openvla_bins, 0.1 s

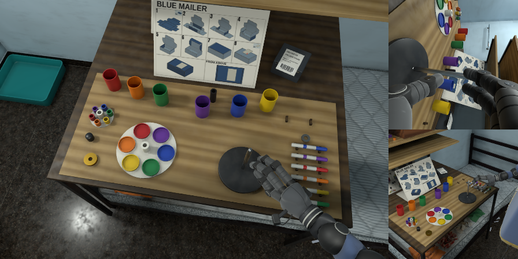R 195 120 887, -56 -55 62, -17 -65 -74, 34, tips 0 -29 177, 15 27 178, -15 27 178. Base. Camera 1797, -1 -44 -90

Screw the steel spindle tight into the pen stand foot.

128 127 126 144 145 106 57 128 128 128 128 128 128 128 128 128 128 128 128
